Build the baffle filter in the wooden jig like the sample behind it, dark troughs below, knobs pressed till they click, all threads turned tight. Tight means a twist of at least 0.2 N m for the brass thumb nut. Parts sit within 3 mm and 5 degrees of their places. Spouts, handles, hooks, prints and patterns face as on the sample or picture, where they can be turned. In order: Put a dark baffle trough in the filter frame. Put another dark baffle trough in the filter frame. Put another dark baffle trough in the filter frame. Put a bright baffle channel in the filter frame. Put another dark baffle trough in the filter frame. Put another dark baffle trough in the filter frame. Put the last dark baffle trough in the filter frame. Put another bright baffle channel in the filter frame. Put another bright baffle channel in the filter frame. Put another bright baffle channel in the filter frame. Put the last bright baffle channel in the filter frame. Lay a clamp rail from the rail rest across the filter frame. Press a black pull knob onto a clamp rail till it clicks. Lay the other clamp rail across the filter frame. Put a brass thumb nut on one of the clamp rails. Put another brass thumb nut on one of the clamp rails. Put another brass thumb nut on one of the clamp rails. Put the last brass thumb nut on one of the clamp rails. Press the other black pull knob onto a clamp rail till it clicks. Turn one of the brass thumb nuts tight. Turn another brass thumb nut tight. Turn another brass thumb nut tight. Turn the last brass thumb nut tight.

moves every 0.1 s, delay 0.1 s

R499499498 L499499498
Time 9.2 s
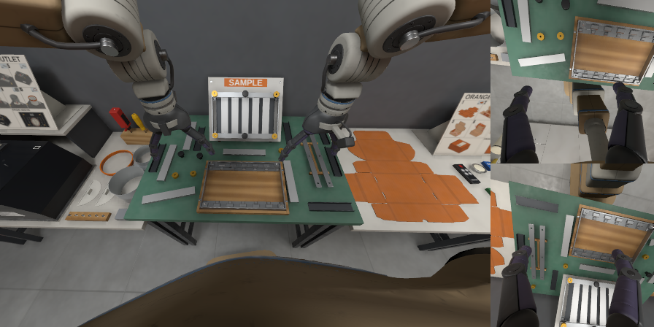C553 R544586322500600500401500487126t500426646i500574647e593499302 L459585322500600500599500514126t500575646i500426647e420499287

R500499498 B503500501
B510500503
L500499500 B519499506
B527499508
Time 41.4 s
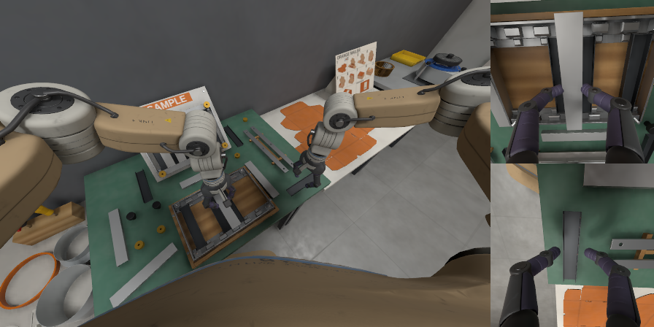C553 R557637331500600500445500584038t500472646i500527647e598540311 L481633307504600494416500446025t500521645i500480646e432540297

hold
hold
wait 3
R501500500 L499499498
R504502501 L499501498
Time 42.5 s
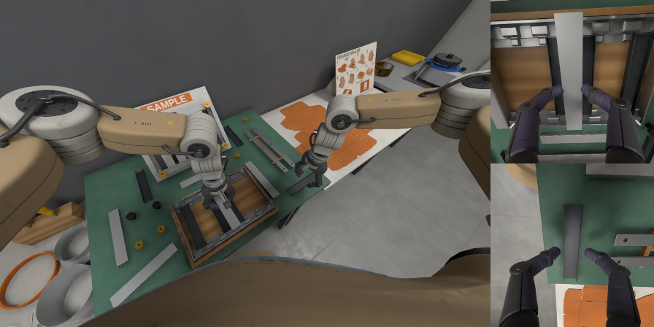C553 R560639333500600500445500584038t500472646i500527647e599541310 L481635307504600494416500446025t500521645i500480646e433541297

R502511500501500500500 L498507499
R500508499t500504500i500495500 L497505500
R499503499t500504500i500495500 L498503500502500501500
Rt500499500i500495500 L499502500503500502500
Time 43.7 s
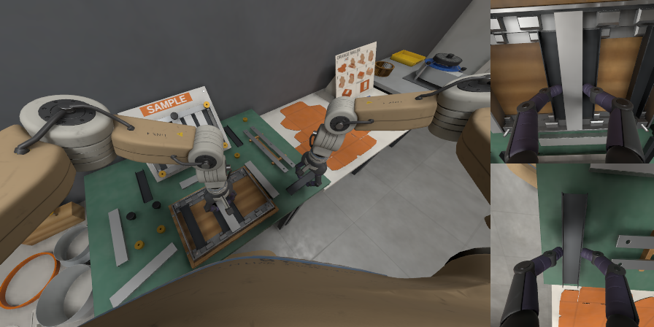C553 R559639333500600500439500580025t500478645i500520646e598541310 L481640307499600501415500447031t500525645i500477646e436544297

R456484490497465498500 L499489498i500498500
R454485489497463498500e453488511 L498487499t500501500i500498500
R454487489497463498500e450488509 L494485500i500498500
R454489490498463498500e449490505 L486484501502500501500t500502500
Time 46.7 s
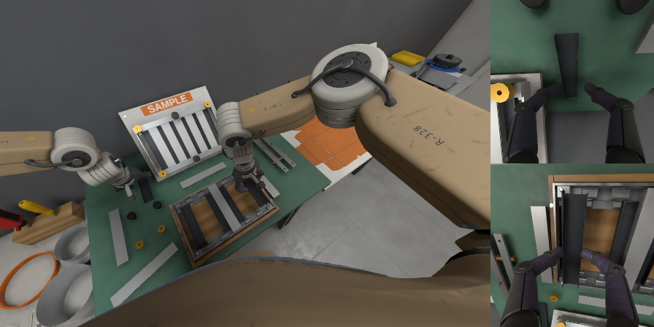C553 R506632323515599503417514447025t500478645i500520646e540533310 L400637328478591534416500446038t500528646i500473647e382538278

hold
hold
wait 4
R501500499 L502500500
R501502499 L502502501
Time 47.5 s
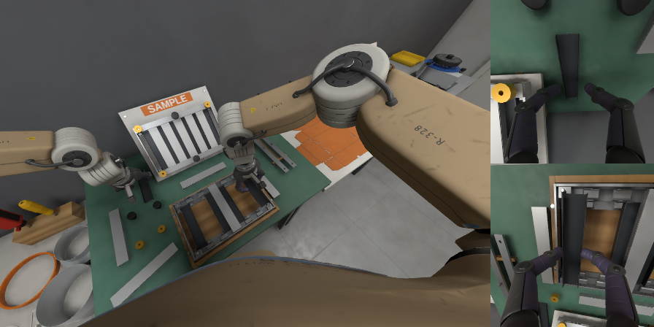C553 R507632323515599503417514447025t500478645i500520646e541533310 L400637328478591534416500446038t500528646i500473647e382538278

R501507499 L502506501
R501511499 L501509502501501500500
R501513498 L501511501
R501512499501499500500 L501510500
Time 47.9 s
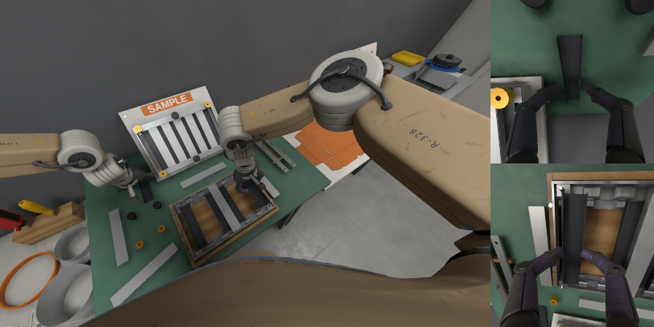C553 R507635323515599503417514447025t500478645i500520646e540536310 L400640329478591534415500447038t500528646i500473647e383540279

R501508500 L501508499
R500505501501500500500 L501507499t500494500i500505500
R500503501501500501500 L501503499
R500502500502500501500 L501500499t500494500i500505500
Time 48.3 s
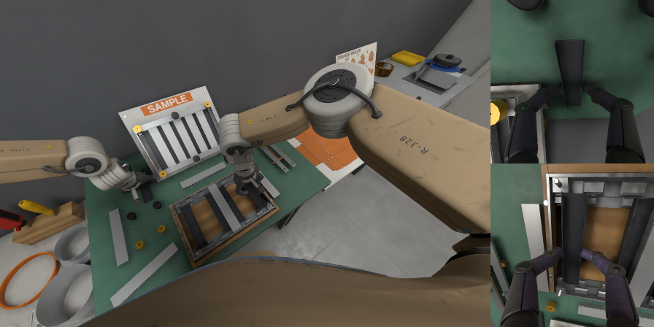C553 R507639323515599504417515446025t500478645i500520646e539539309 L400644329478591535415500447036t500526646i500474647e384543279

R501501499503500502500 Lt500494500i500505500
R502501498503500502500t500521492i500472488 Lt500490497i500514496
Rt500507498i500490497 L501497499t500481492i500528488
Rt500499500i500501500 L501494499t500474486i500539479
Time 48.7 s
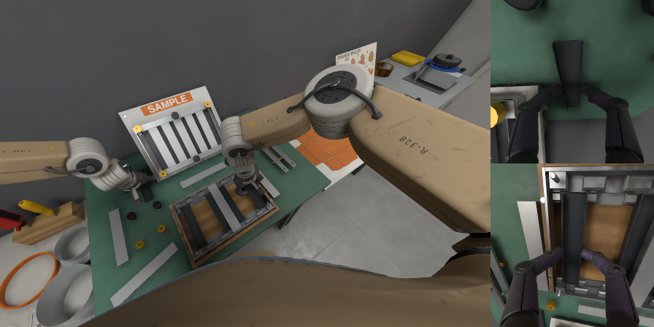C553 R506641323513599507417515447025t500478645i500520646e540539310 L400644329478591535415500447028t500522647i500476647e384543279

Rt500497500i500503500 L502487497t500475487
R501497499t500496500i500503500 L505481494500501500500t500474487i500539479
R501494498 L514472485500503500500t500474488
R501491498i500502500 L524466475499505500500e498480500
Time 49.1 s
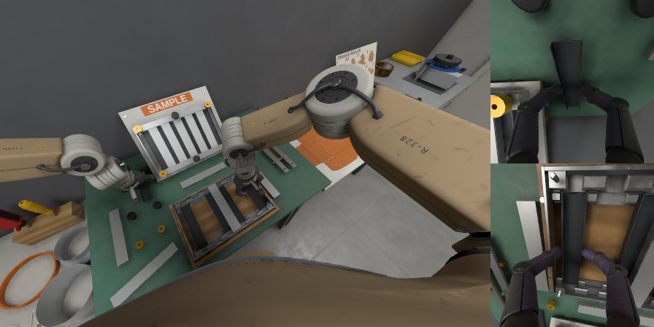C553 R506641323513599508417515447032t500475646i500523646e540539310 L401640328479591535415500447025t500519645i500478646e383541278

R501488498i500502500 L535463470499508500500e505476506
R502484499t500499500i500502500 L544465470499511500500e514478513
R507481503500502501500 L551474478499514500500e524483519
R515480508499505503500t500499500i500502500 L556484485499517500500
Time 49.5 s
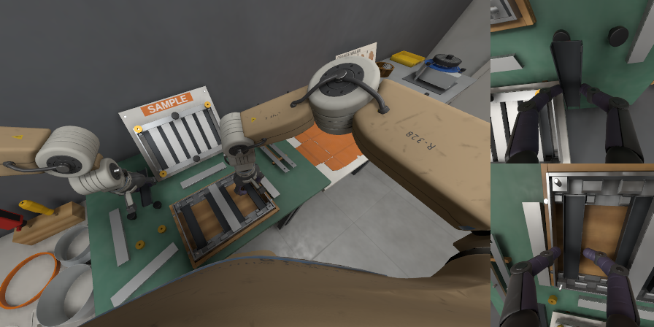C553 R506637323513599508417515447036t500473646i500526647e541537310 L414627318483591537410501457025t500519645i500478646e384532280

R531483518498510504500 L561493491499518500500
R544488526497514505500 L564500494499520500500
R552494530497516506500 L564505495499520500500
R551497530498517506500e551497507 L563507495500520500500e545509519
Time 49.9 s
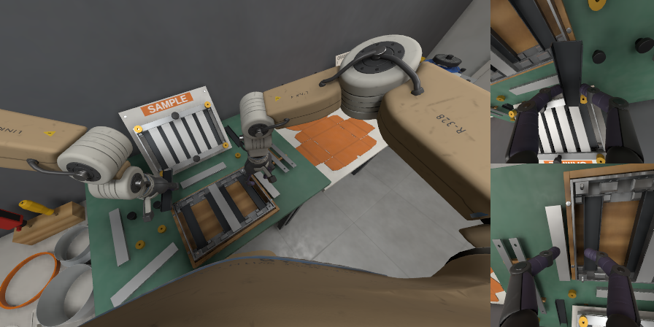C553 R517630330508600504410510457038t500472646i500527647e555532315 L438624314493592539402500481025t500519645i500478646e399530290

R545498526498515505500 L561507495500519500500e544509515
R538498521499512504500 L559507495500519500500e541510512
R525499513499508503500 L555506496499518500500e535511508
R514499507500505501500 L552505496499517499500e531508505
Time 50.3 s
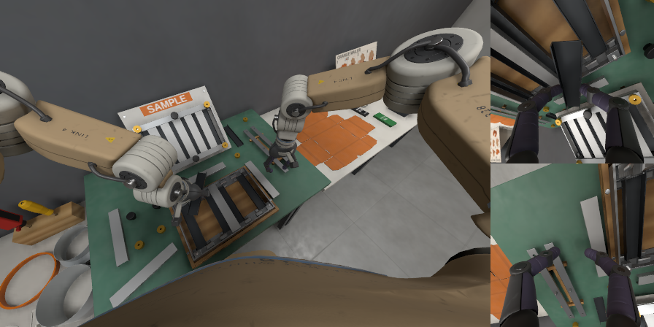C553 R534630341501600500403501477039t500472646i500528647e573531316 L462627312503592539400499508025t500519645i500478646e418534296

R504499502 L541504497500513499500
R500498500 L528502497501509499500
R499499498500500500500 L515501497500505499500
L506499499
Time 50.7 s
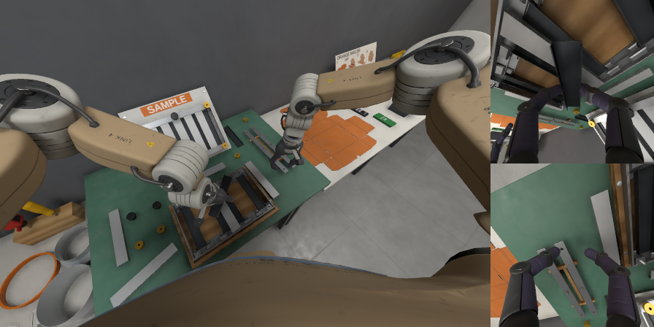C553 R538630343500600500402500481039t500472646i500528647e576531316 L480630311510592537404500528025t500519645i500478646e429537297

L501499499500501500500
hold
hold
hold
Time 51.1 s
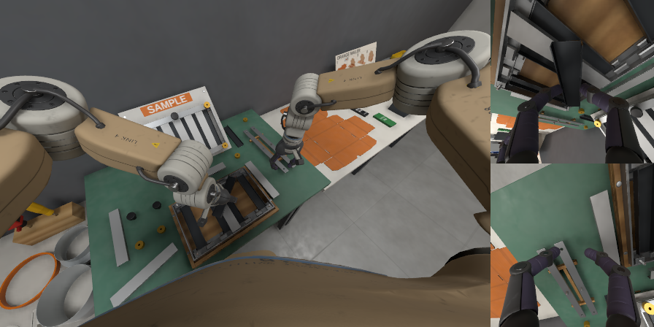C553 R538630343500600500402500481039t500472646i500528647e576531316 L482630311511592537405500530025t500519645i500478646e431538298

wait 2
R498498499 L497498498
hold
L498499499t500475489i500540479
R499499498
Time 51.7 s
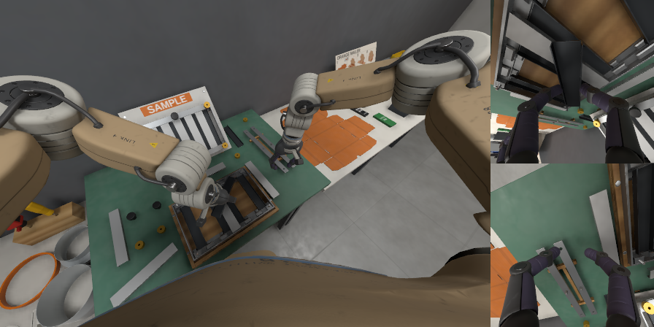C553 R538630343500600500402500481039t500472646i500528647e576531316 L482630311511592537405500530025t500519645i500478646e430538298

hold
hold
B500499504
B500495512
B500490523
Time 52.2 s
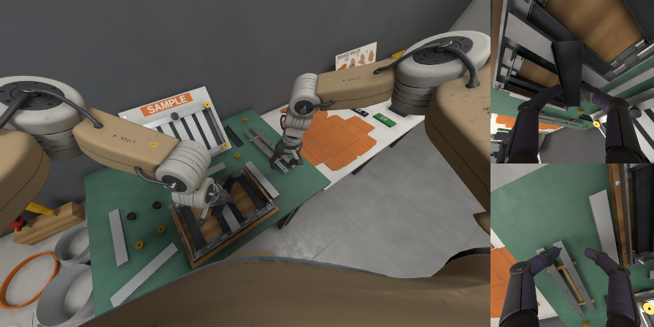C553 R538630343500600500402500481039t500472646i500528647e576531316 L482630311511592537405500530025t500520645i500478646e430538298

B501485534
B501482544
B501478554
B502474563
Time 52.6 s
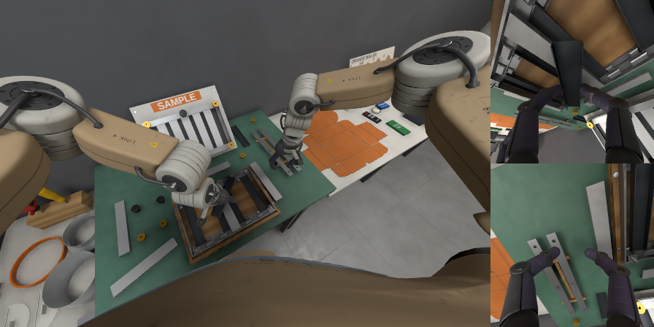C553 R538630343500600500402500481039t500472646i500528647e576531316 L482630311511592537405500530025t500520645i500478646e430538298

B502471569
B503468577
B503466581
B503465582
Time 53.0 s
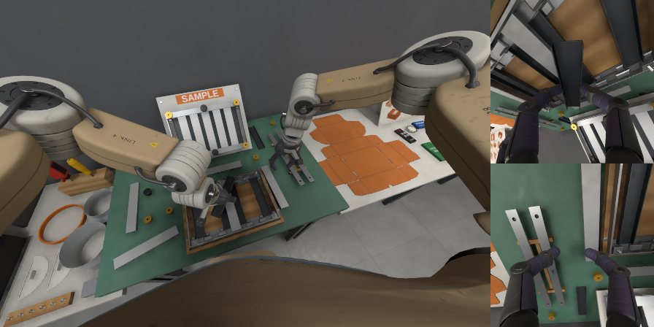C553 R538630343500600500402500481039t500472646i500528647e576531316 L482630311511592537405500530025t500520646i500478646e430538298

B503464585
B503466583
B503467580
B502468576
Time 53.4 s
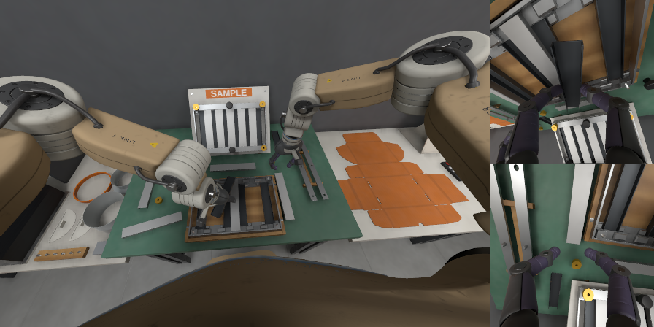C553 R538630343500600500402500481039t500472646i500528647e575531316 L481630311511592537405500530025t500520646i500478646e429538298

B502469573
B502473565
B502476557
B501480549
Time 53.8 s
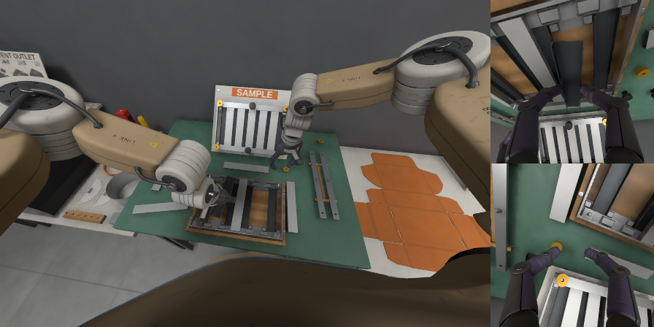C553 R538630343500600500402500481039t500472646i500528647e575531316 L481630311511592537405500530025t500520646i500478646e429538298

B501484538
B501488528
B500493516
hold
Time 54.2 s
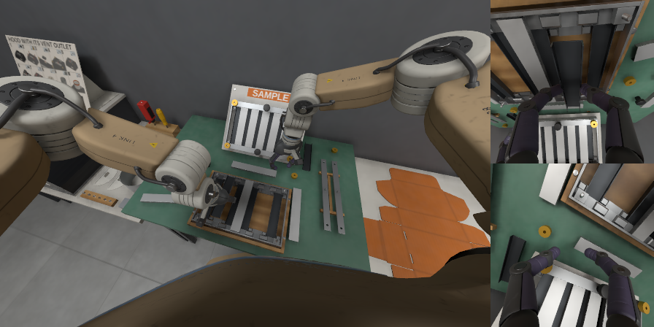C553 R537630343500600500402500481039t500472646i500528647e575531316 L481630311511592537405500530025t500520646i500478646e429538298

hold
hold
hold
hold
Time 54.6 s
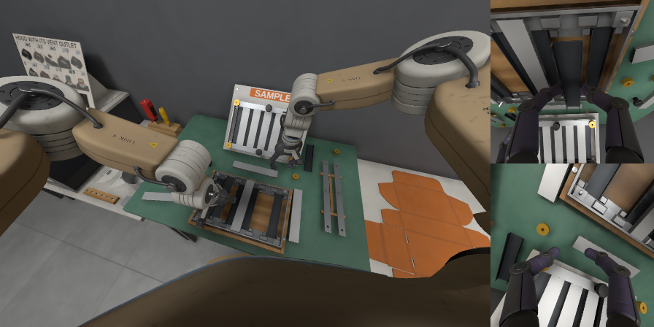C553 R538630343500600500402500481039t500472646i500528647e576531316 L482630311511592537405500530025t500520646i500478646e430538298

R505498499500502500500 L499501499
R513498500500504500500 L498505499
R530497504500509500500 L498508499
R546497507500514500500 L498508499
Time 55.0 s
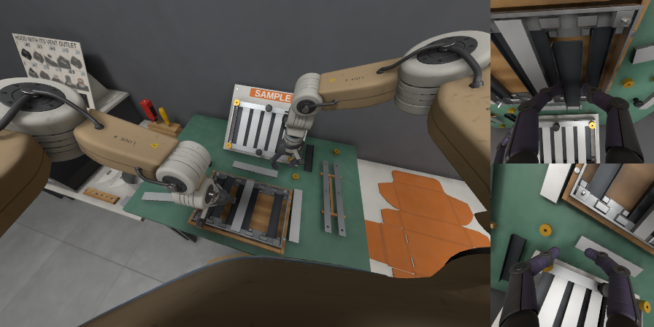C553 R540630343500600500401500484039t500472646i500528647e578531316 L481631311511592536405500530025t500520646i500478646e430539297

R556499512500518500500 L499505499
R556502516500519500500
R552507521500520499500 L499500499
R542511523500518499500 L499499499
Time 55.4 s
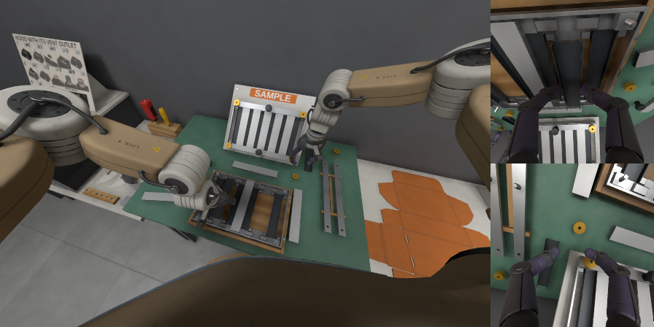C553 R558630348499600500400499504039t500472646i500528647e592532313 L481634311511592537405500530025t500520646i500478646e429541297

R530513520500514499500
R521512515501510499500
R510508507
R503503501501502500500
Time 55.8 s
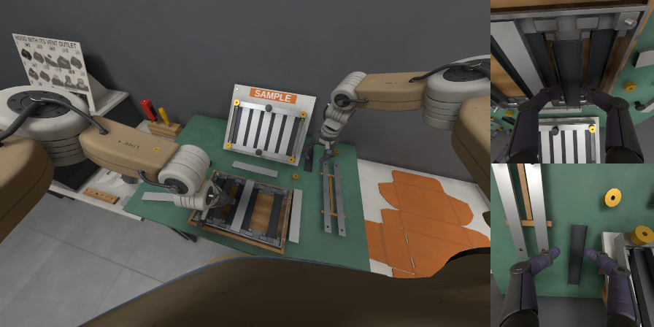C553 R575636357500600499404500528039t500472646i500528647e592538313 L481634311511592536405500530025t500520646i500478646e429541297

hold
Lt500475489i500540478
hold
hold
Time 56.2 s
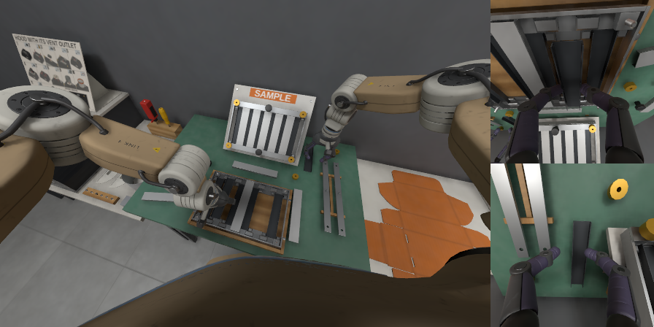C553 R576637358500600500405500530039t500472646i500528647e592539313 L481634311511592537405500530025t500520646i500478646e429541297

hold
R499498499501496500500 L499500499
R500498500501489499500 L499501498
R501497502503476499500 L499505498
R501497505505465500500e504499499 L499508498500500499500
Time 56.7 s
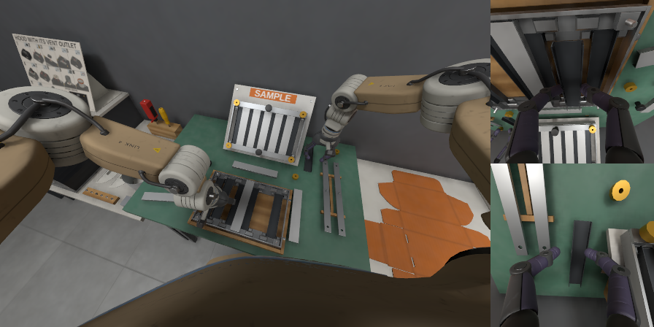C553 R576637358500600501403500523039t500472646i500528647e592538313 L481635311511592536405500530025t500520646i500478646e429541297

R500497506506457501500e508502498 L500510498
R499498507506454501500e506503498 L500510498
R499498509506453502500e503502499 L500508499
R499498509505452503500e500505500 L500505501
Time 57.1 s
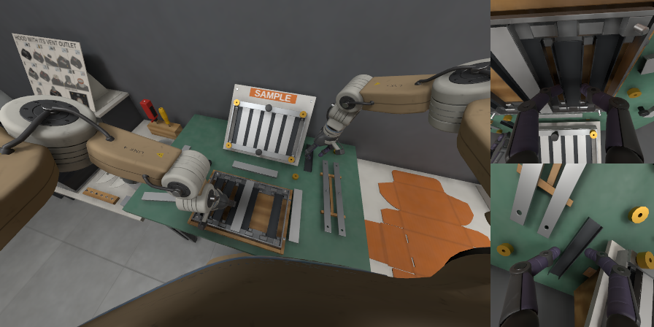C553 R576636362497600508405499467039t500472646i500528647e595538312 L481639311512592536405501530025t500520646i500478646e429545297

R499499509505454504500e498507501 L500503501502501499500
R498501508505457504500e494511503 L500502501503501499500
R499504507504464504500e488513505 L499501500503500499500
R499507505503471504500e484516505 L499501500503500499500t500481492i500531485
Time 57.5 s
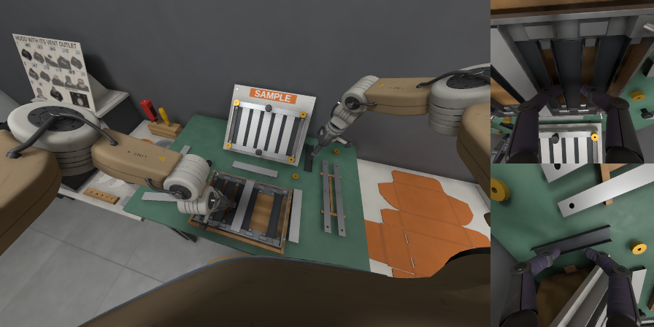C553 R576637366486599509444500417039t500472646i500528647e596540312 L481641312513592538405501531025t500520646i500478646e428547297

R499510503502482502500e485516504 L499501500t500493498i500512497
R498511500501491501500 L500500500502500499500t500501500i500499500
R499511498 L500499500t500503500i500497500
R500507499 L500497500t500504500i500495500
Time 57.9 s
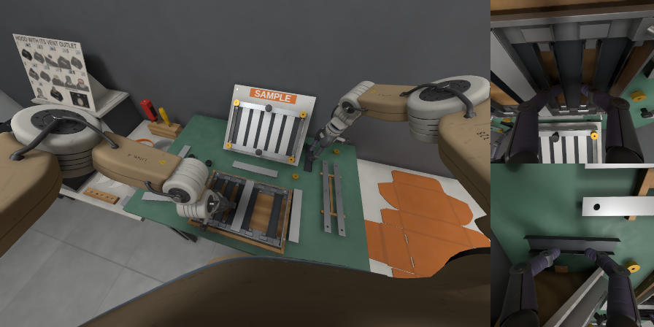C553 R576642368480598506471500404039t500472646i500528647e591546313 L481642312514590540405501531027t500521646i500478646e428548297

R505504497 L500495500
R508500496 L499492499
R510498494 L499488498t500503500i500497500
R510498494 L498484499i500499500
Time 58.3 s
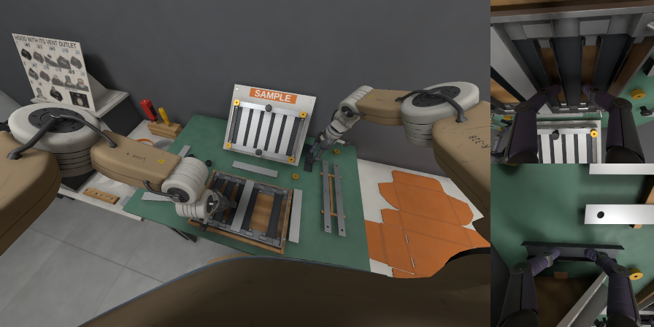C553 R577644368480598506471500404039t500472646i500528647e591548312 L481640312514590541405501531034t500524646i500474646e428547296

R511498494 L492483499498504501500t500502500
R511498494 L484483501496510502500t500502500
R508497495 L470488503494518504500
R505496496 L459493505492526505500
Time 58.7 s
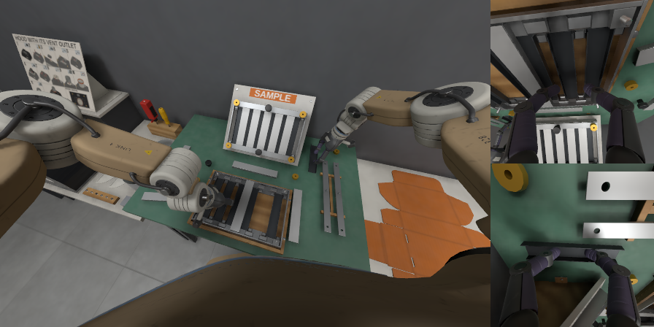C553 R582644366480598506471500404039t500472646i500528647e594547311 L478634312515591538407500537037t500527646i500473646e422541297

R501492497 L453497506491531505500e448481487
R498489497500503499500 L452499506492532506500e459483484
R498486497499512498500 L452500506493533507500e472486488
R498486496498523497500 L452501505494533508500e480490490
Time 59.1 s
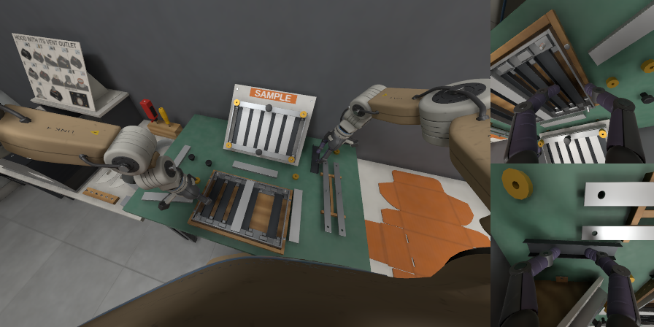C553 R584642366481598507470500405039t500472646i500528647e597545310 L461633314520596520429500570038t500528646i500473646e403534292

R497488496497536496500 L452501506495533509500e487496493
R496492495496544496500 L452502505496532510500e493498496
R496492496496547496500 L455501505497530510500e499497499
R496496495495548496500 L458503504498528510500e500501500
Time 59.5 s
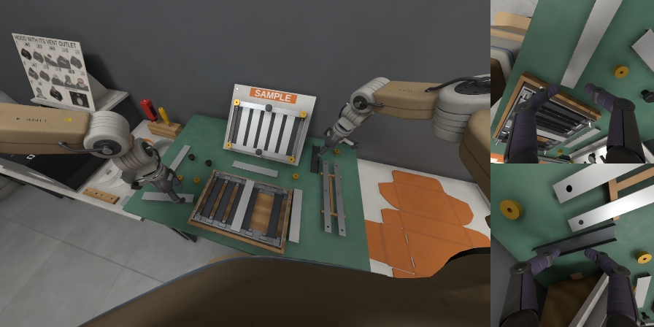C553 R583638365489599510431500428039t500472646i500528647e600542310 L441634317514599505467500595038t500528646i500473646e396531288

R497497495494547497500e479511507 L465504503499524509500e499507499
R496497495494545498500 L473506502500519507500e499509500
R497498495494542499500 L483505501500512505500e500507502
R497497496495537500500 L492501500500506503500
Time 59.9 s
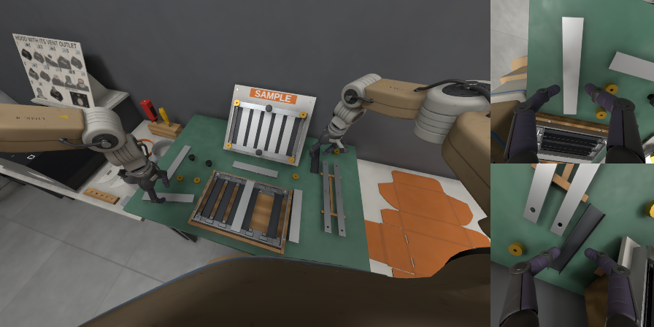C553 R582637364499600506401500486039t500472646i500528647e595545311 L426637319503600500501500600038t500528646i500473646e394533287

R498498496496527500500 L498500499
R499498496498517500500
R499497497499508500500
hold
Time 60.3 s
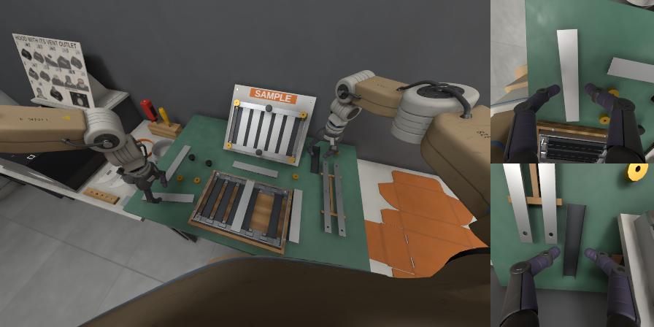C553 R581637364500600500404500527039t500472646i500528647e587547313 L424637319500600499507501600038t500528646i500473646e395533287

hold
hold
hold
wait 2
R500498495 L501499498
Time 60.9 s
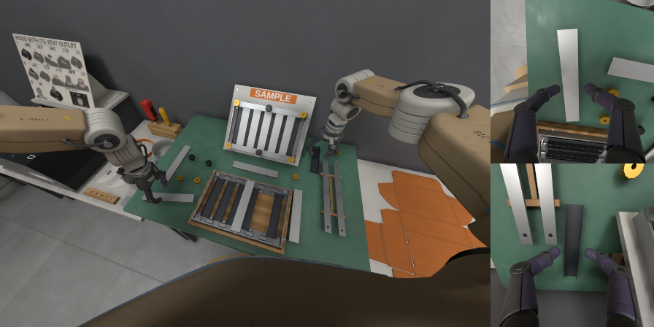C553 R581637364500600500404500529039t500472646i500528647e586547314 L424637319500600499506501600038t500528646i500473646e395533288

hold
hold
hold
R500500498
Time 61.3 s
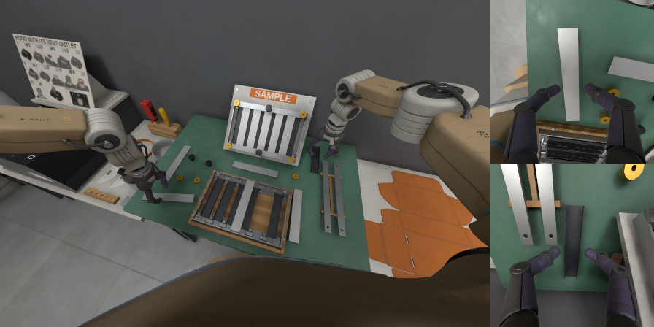C553 R581637363500600500404500528039t500472646i500528647e587547313 L424637319500600499506501600038t500528646i500473646e395533288

R501503499500501500500
R501507501e476509503
R502510503500501500500e468514502
R501510503e472515500
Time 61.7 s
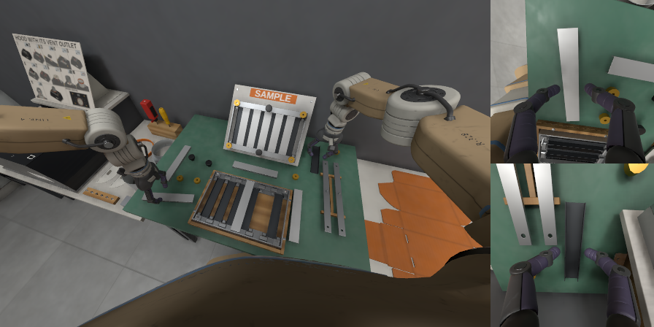C553 R582640365500600499404500529039t500472646i500528647e582549314 L424637319500600499506501600038t500528646i500473646e395533288

R500508500e482513499
R500507497
R500506496t500505500i500495500
R500504495
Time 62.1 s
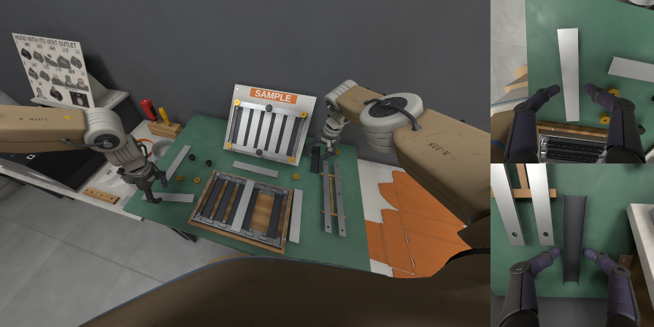C553 R582644366500600499405500530038t500472646i500528647e575554314 L424637319500600499506501600038t500528646i500473646e395533287

R500501496t500505500i500495500
Rt500505500i500495500
Rt500501500i500499500
R500496496t500510497i500485495
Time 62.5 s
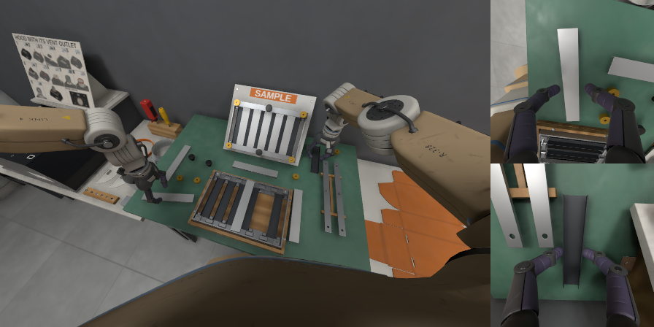C553 R582645366500600499405500530029t500478646i500523647e574555314 L424637319500600499506501600038t500528646i500473646e395533288

R500493495t500519492i500471487
R499488493t500526488i500462480e512489502
R497485488500501500500e528482501
R491483478t500526488i500463481e547480497
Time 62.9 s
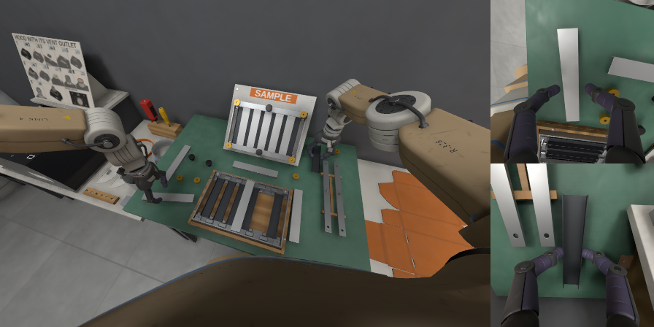C553 R582642365500600500405500530025t500479645i500521646e577553314 L424637319500600499506501600038t500528646i500473646e395533287

R485482470
R478482463e540487490
R469484455499501501500e527484492
R461487447498501501500e515482496
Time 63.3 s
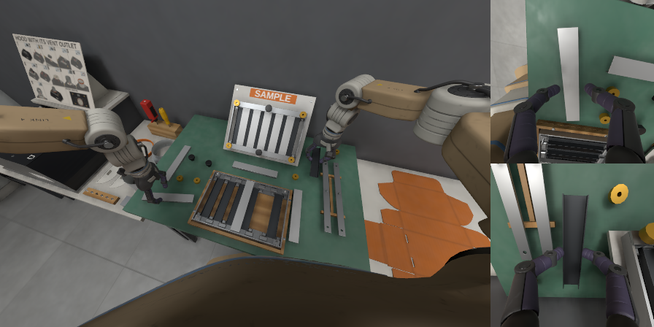C553 R575636354500600501405500531025t500480645i500521646e596545311 L424637319500600499506501600038t500528646i500473646e395533288

R456489444497501501500e503487500
R454491446e492491504
R452492450e480492509
R449493452497500501500e469492513
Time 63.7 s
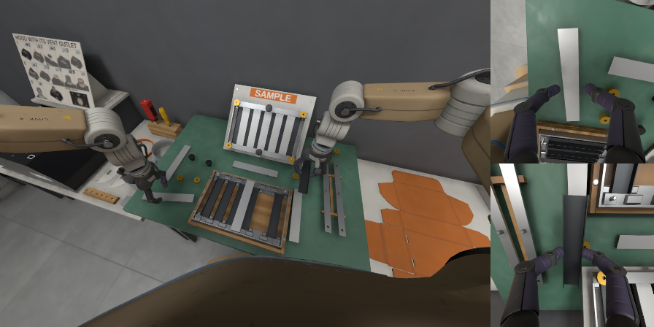C553 R558631333500600500405500532025t500480645i500521646e601539310 L424637319500600499506501600038t500528646i500473646e395533288

R446494454e461497514
R446497457497499500500e453497513
R447500461497498500500e447496511
R450502465
